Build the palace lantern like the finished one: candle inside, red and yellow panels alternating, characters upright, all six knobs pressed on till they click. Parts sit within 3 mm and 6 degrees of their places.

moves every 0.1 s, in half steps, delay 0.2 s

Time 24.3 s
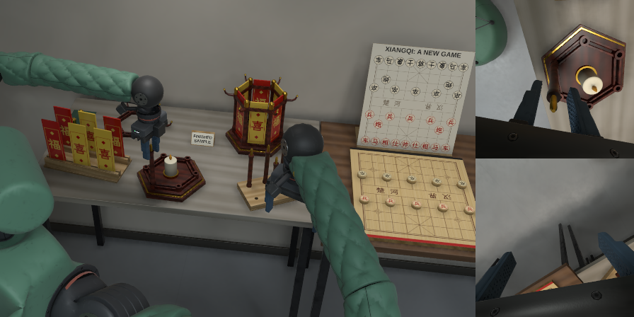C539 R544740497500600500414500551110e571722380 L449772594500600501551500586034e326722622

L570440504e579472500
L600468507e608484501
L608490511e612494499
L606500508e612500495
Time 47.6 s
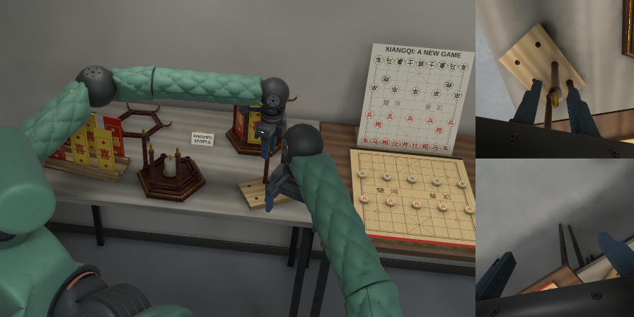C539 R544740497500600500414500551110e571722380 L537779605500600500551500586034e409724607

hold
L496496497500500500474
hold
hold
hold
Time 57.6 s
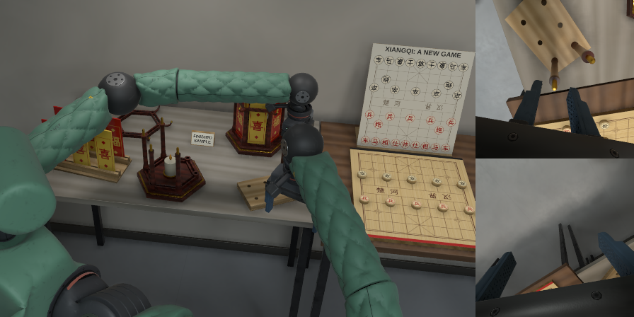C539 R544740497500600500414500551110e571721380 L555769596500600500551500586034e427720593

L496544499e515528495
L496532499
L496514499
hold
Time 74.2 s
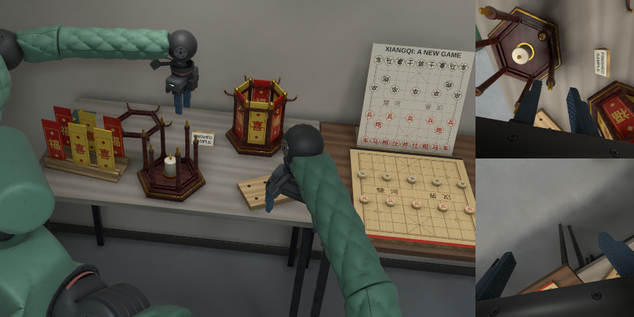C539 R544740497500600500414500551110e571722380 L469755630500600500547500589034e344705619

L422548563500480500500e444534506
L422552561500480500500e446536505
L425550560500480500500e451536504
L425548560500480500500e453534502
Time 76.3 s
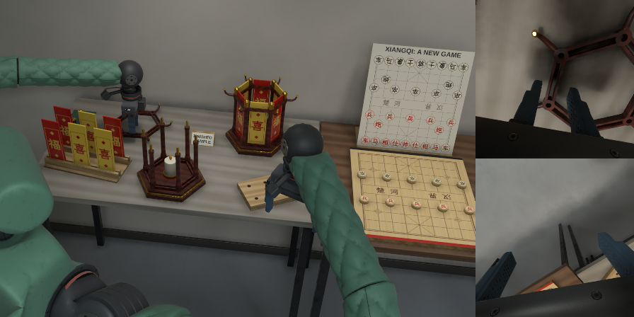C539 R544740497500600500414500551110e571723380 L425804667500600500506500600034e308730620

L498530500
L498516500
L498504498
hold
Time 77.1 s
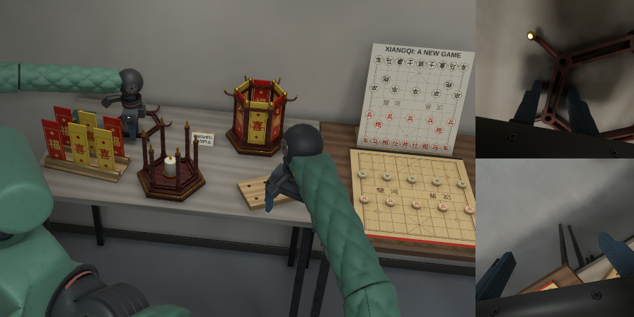C539 R544740497500600500414500551110e571723380 L425811667500600500507500600034e308733621

hold
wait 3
L496480499e510490502
L496456499e508478499
L498424498
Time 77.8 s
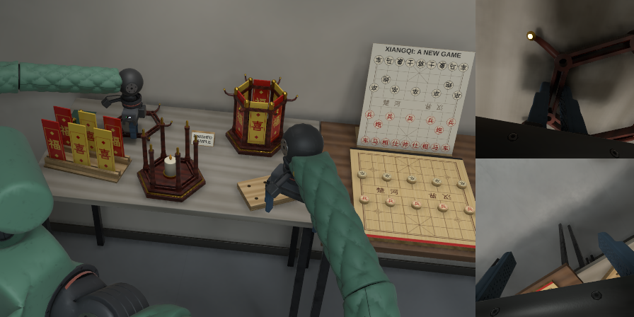C539 R544740497500600500414500551110e571723380 L425811667500600500507500600015e308733621

L498402498
L498388500e509460495
L498386498e513460496
L504390490e515464497
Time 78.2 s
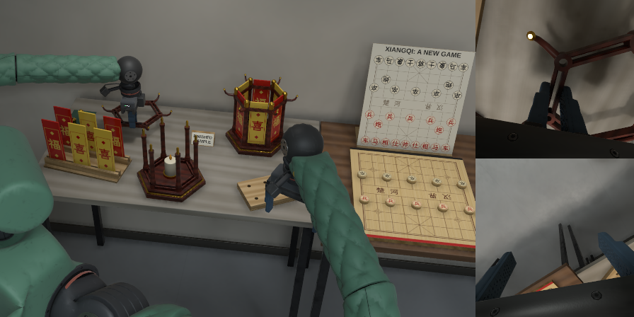C539 R544740497500600500414500551110e571723380 L425797666500600500507500600015e307727619

L508394479e513460494
L518408456500502500500e519460495
L530424434
L537446417500502500500
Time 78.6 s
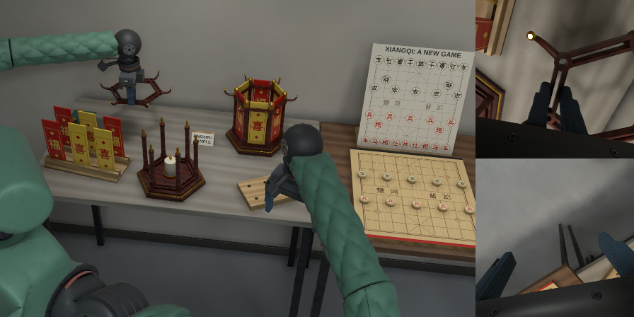C539 R544740497500600500414500551110e571722380 L426773664500600500507500600015e307717617

L540464410500502500500
L544474402500502500500e534478502
L544476402500502500500e536478502
L544474402500504500500e540478503
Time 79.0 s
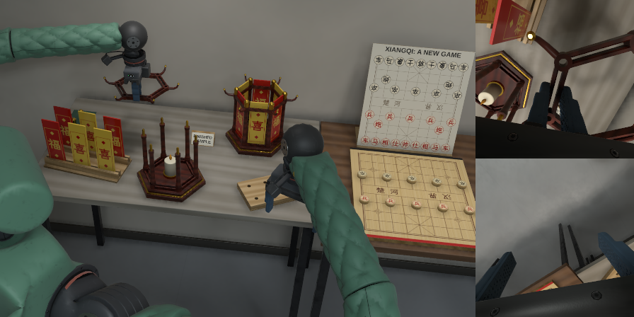C539 R544740497500600500414500551110e571722380 L434760647500600501508499600015e311711617

L544474402e544478502
L544476402498502498500e549476500
L544476402498502498500e551476501
L543476404498504500500e557476500
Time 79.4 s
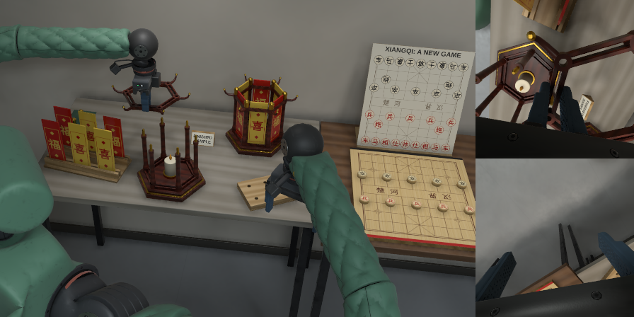C539 R544740497500600500414500551110e571722380 L444755626500600501510499599015e318705616

L543484404e561480501
L541508408500502500500e560490502
L534530421500502498500e556500506
L518542452e537514509
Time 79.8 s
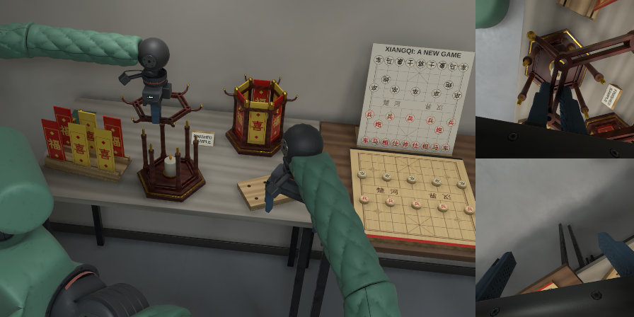C539 R544740497500600500414500551110e571722380 L454751604500600500512500599015e328698616

L505540483e521520510
L498526498
L498508500
hold
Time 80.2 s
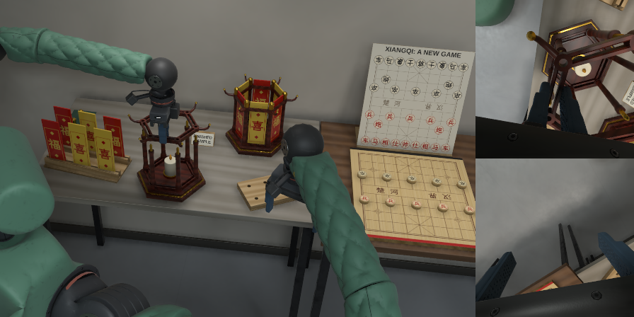C539 R544740497500600500414500551110e571722380 L460760593500600500513500599015e335699617

hold
hold
hold
hold
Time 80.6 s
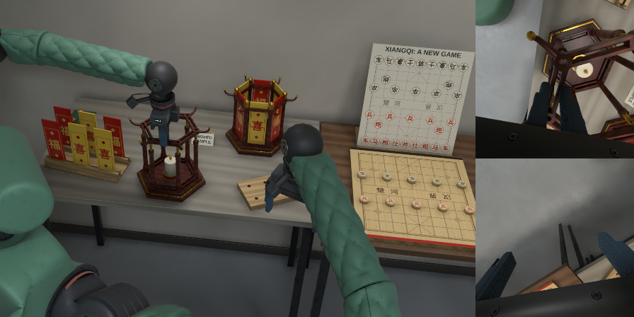C539 R544740497500600500414500551110e571722380 L460761593501600500513500599015e335700617

hold
L496498499
L496498501
L496496501
L496496499
hold
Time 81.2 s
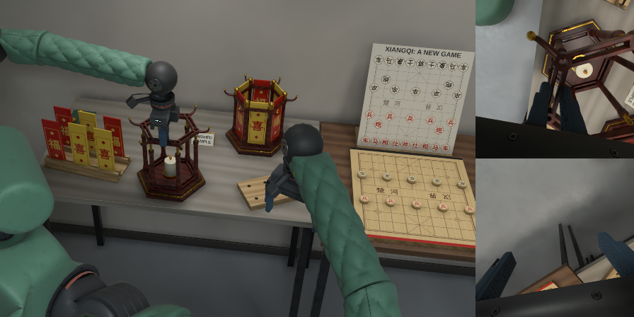C539 R544740497500600500414500551110e571722380 L460761593501600500513500599015e335700617

hold
L498500498
L498504498
L496508497
L496512499
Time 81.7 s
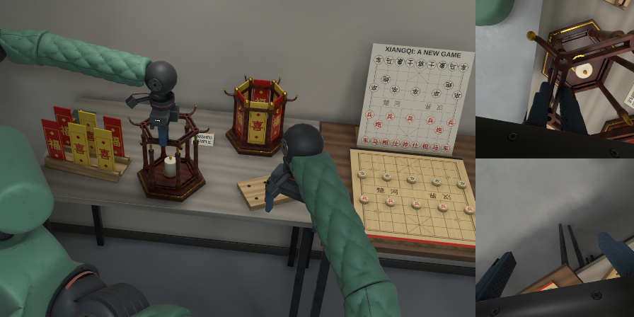C539 R544740497500600500414500551110e571722380 L460761593501600500513500599015e335700617

L496518499
L498522500
L498522500
L498518500
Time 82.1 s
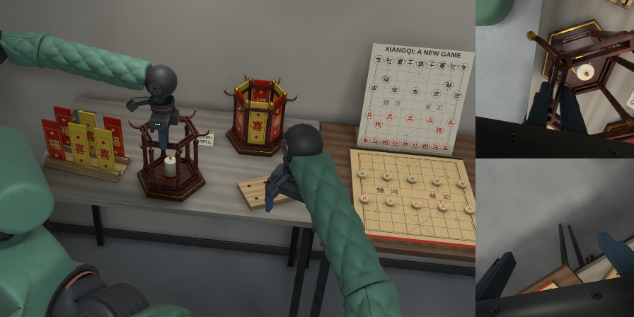C539 R544740497500600500414500551110e571722380 L459765593501600500513500599015e335702618

hold
L496500499
hold
hold
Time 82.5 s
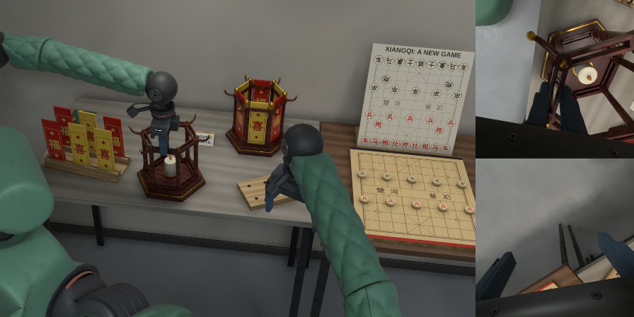C539 R544740497500600500414500551110e571722380 L460769593501600500513500599015e336704618

L498498500500502500517
hold
L498498498500500500500
hold
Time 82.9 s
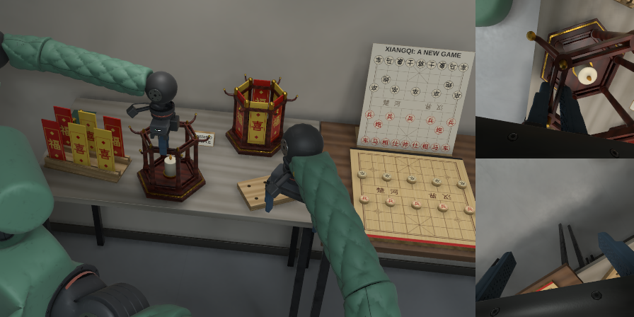C539 R544740497500600500414500551110e571722380 L459769593500600500514500599015e335704618

L498494500e508496499
L496476501e505490497
L491454505500500500494e499486494
L470440523500502500500e473488493
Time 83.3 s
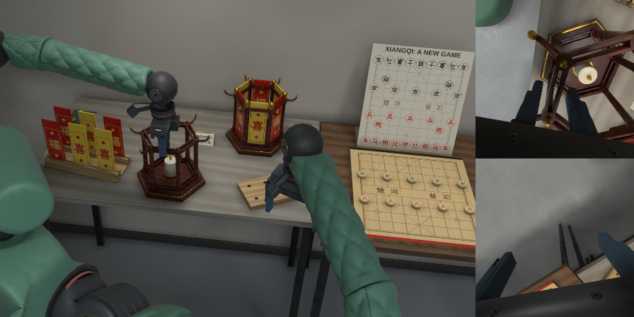C539 R544740497500600500414500551110e571722380 L459768593500600500514500599032e336704618

L443438545500504500500e444498494
L423458559500506500500e426510495
L415476570500506500500e420518494
L412486574500506500500e420524492
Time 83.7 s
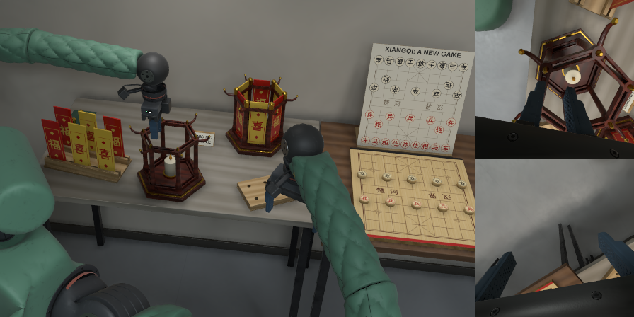C539 R544740497500600500414500551110e571722380 L451757600500600500516500599026e328701616

L415492570500508500500e426528491
L415492570502508500500e429528490
L412494572502506502500e431528488
L417512567500506502500e439534489
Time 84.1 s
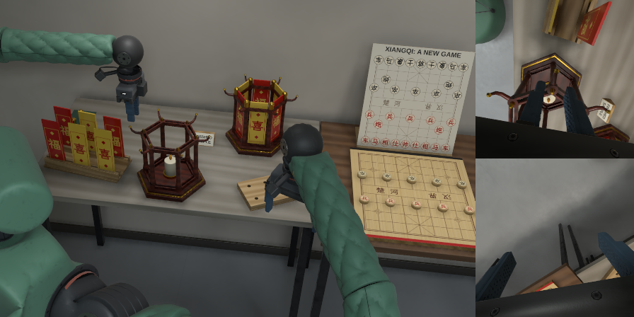C539 R544740497500600500414500551110e571722380 L433754616501600500521500598026e308705614

L425532560500506500500e445538490
L451542538
L481538513
L496524501
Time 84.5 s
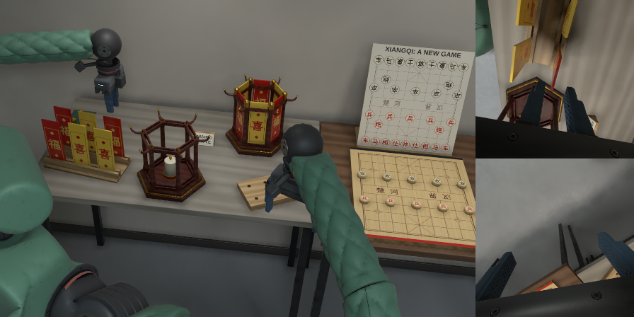C539 R543740497500600500414500551110e571722380 L416759630501600500525500597026e292712611

L498508498
hold
L498498500
hold
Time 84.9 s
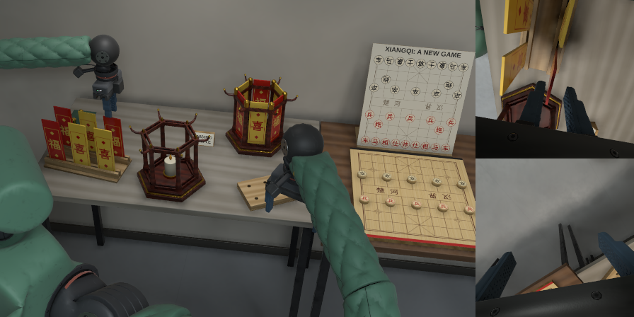C539 R544740497500600500414500551110e571722380 L415763631500600500525500597026e290715611

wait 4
L498498498
hold
hold
hold
L500510498500502500500
L502522498
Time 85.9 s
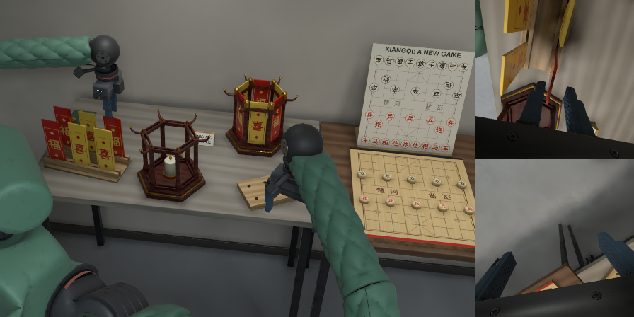C539 R544740497500600500414500551110e571722380 L415763631500600500525500597026e290715611

L502530498
L498528498
L496516499
hold
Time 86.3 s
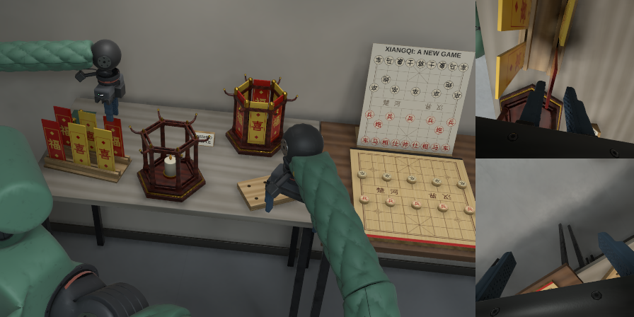C539 R544740497500600500414500551110e571722380 L416768630500600500526500596026e291717611

hold
L498496498500500500474
hold
L498498500
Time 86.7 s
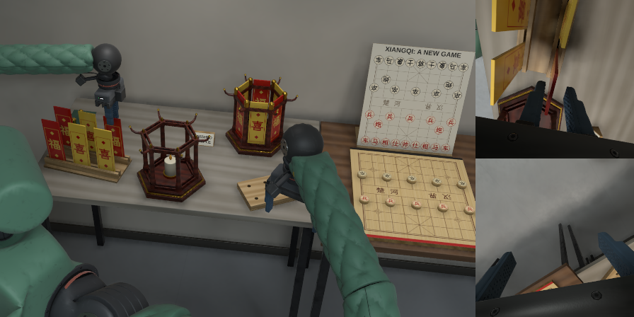C539 R544740497500600500414500551110e571722380 L416770630500600500526500596026e290718612

hold
hold
hold
L496480499e508488499
L496458499
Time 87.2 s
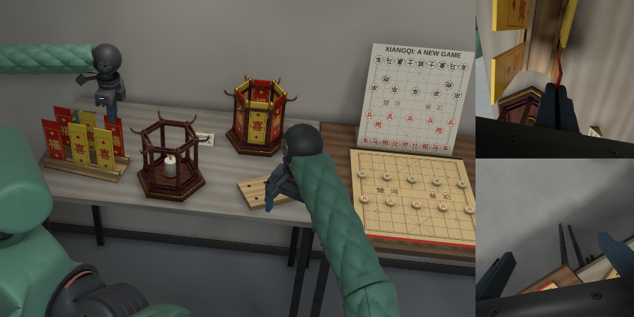C539 R544740497500600500414500551110e571722380 L416770630500600500526500596003e291718612

L498436498
L498424498
L498406500e517464497
L500392500500502500500e519456495
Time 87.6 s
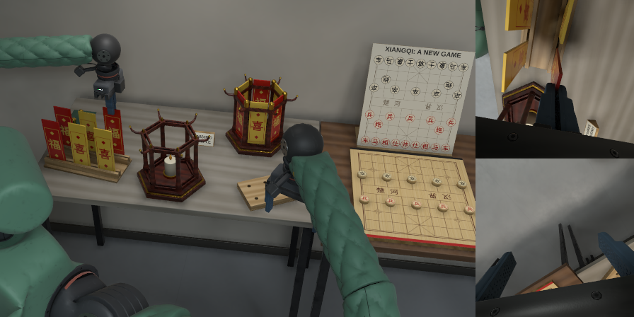C539 R544740497500600500414500551110e571722380 L416760630500600500526500596003e291715611

L509390495500506500500e529456497
L521394494500510500500e542458501
L547406488500520500500e563458509
L570426484500530500500e583460515
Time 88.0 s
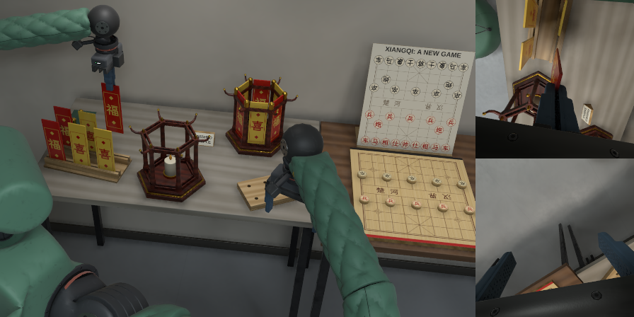C539 R543740497500600500414500551110e571722380 L417738630500600500529500596003e294706609

L581452480500534500500e591470516
L585468478500536500500e591480516
L587476479500538498500e595484515
L587478479500540498500e595490515
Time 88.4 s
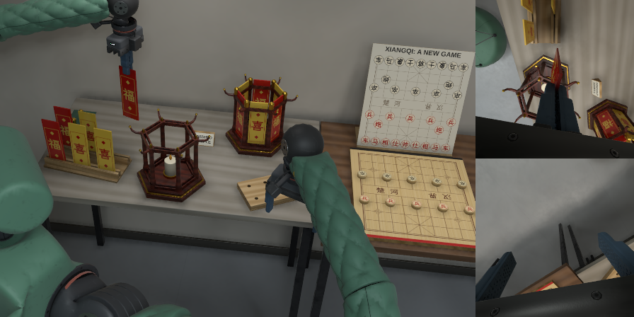C539 R544740497500600500414500551110e571722380 L433723626499600500550501587003e309697611

L585480478500538498500e596490511
L587480479500538498500e598490507
L585480478502538500500e599494505
L585484478502538500500e599498503
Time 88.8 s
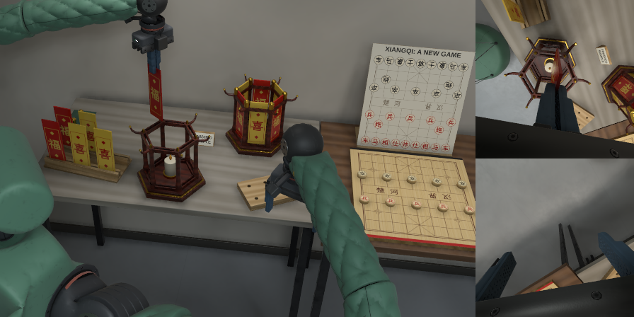C539 R544740497500600500414500551110e571722380 L454719622500600500573500568003e328693613

L585502480500536498500e593506502
L578520483500534498500e587516503
L547532488500522498500e558520506
L515536495
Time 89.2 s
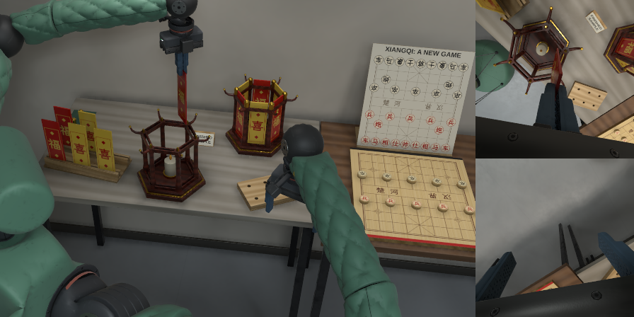C539 R544740497500600500414500551110e571722380 L474718617500600500590500544003e348692613

L498522498500502498500
L496506499
hold
L498498498
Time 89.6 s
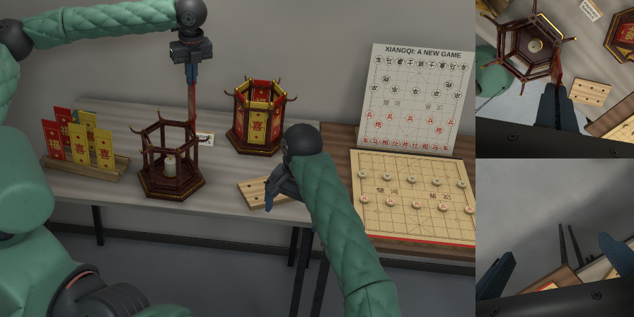C539 R543740497500600500414500551110e571722380 L478725616501600500593499537003e353695615

hold
hold
hold
hold
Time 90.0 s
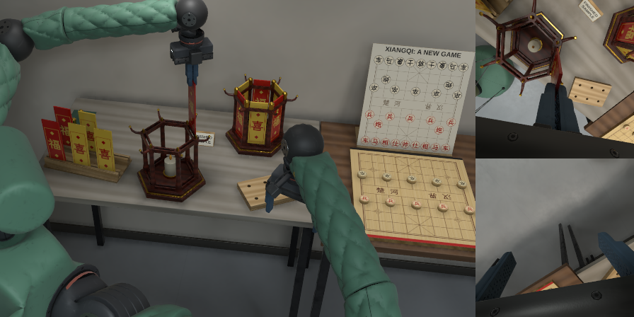C539 R544740497500600500414500551110e571722380 L478725616500600500593500537003e354695615

L496496499
L496496501
hold
L496498499
hold
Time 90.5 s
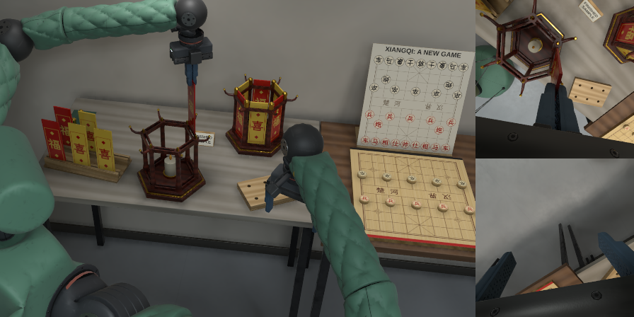C539 R544740497500600500414500551110e571722380 L478725616500600500593500538003e353695615

hold
L496500497
L496502497500500502500
L496506499
L496510499
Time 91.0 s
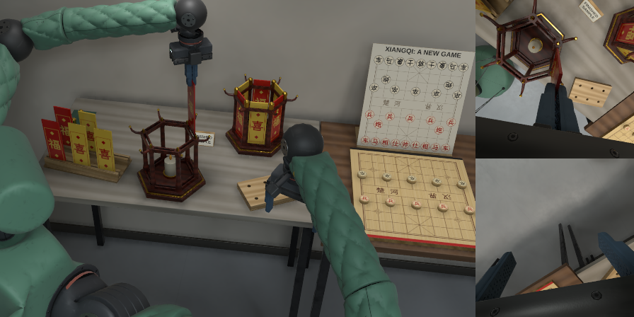C539 R544740497500600500414500551110e571722380 L478725616500600500593500538003e353695615

L496512499
L496510499
L496506497
hold
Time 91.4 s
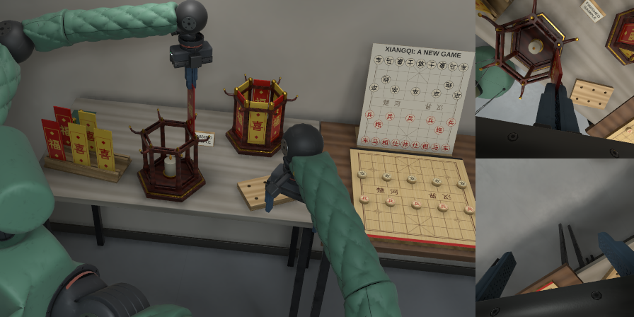C539 R544740497500600500414500551110e571722380 L478728616499600500593500538003e353696615

hold
hold
L496514499
L498538500e507520507
L498568502e504530511
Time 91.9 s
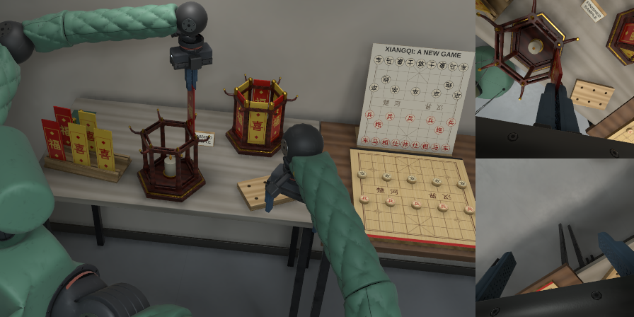C539 R544740497500600500414500551110e571722380 L478729616499600500593500538003e353697616

L496588501e503546517
L496600499e503554519
L498596498e505552517
L498576498e508544514
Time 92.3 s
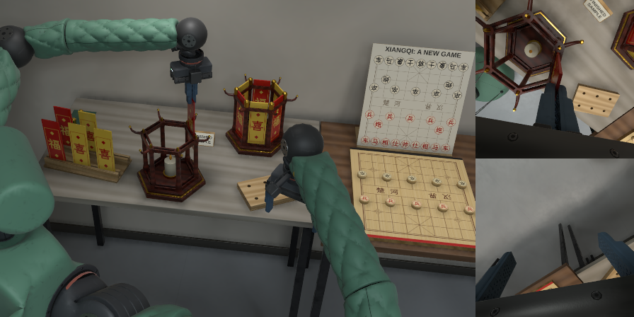C539 R544740497500600500414500551110e571722380 L478743616499600500593500538003e352703618

L498554500e505532509
L496538499e507522505
L496528499e509522506
L496514499e510514504
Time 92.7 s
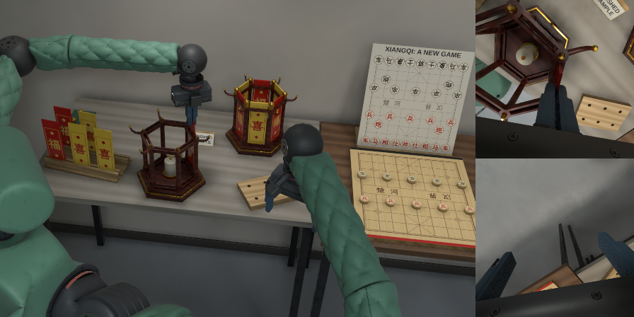C539 R544740497500600500414500551110e571722380 L478761616499600500593500538003e351711621

hold
hold
hold
hold
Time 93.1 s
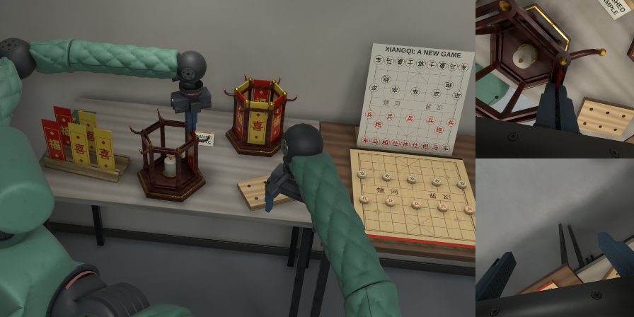C539 R544740497500600500414500551110e571722380 L478766616500600500593500538003e351713621

L498498498500500500519
hold
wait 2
L496494499
L496476499
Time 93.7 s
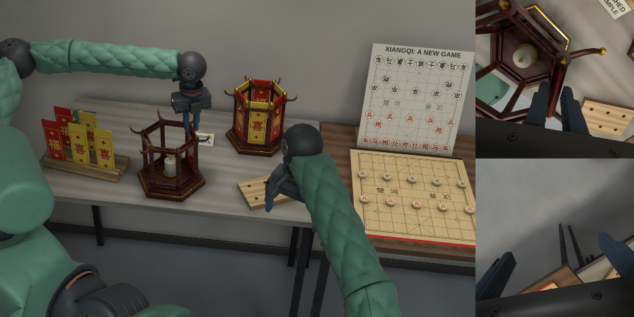C539 R544740497500600500414500551110e571722380 L478766616500600500593500538022e351713621

L494456499
L472442499500490500500
L444436496500478500504e459474493
L422452494500470498500e436476493
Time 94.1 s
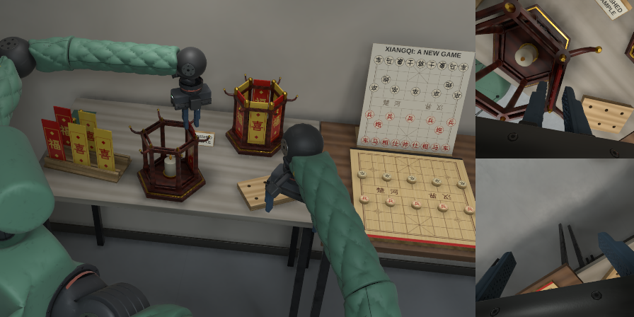C539 R544740497500600500414500551110e571722380 L477761616500600500593500538022e351711621

L410476494500466500500e426490495
L403492495498464500500e421502496
L405498496498464500500e420506494
L407498496500466500500e422506490
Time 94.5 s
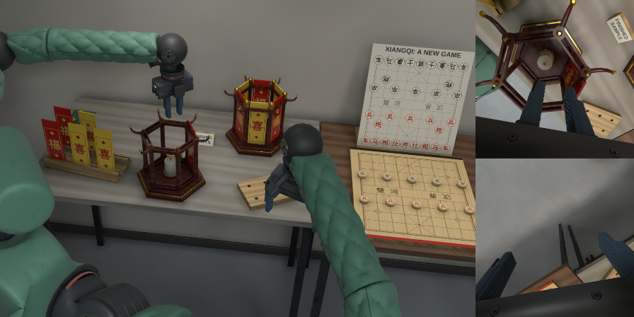C539 R543740497500600500414500551110e571722380 L462752615500600500583500556026e336706619

L406500494500464502500e421508488
L406500494500464502500e421510486
L404498493500464500500e418512482
L406502494500464500500e418516480
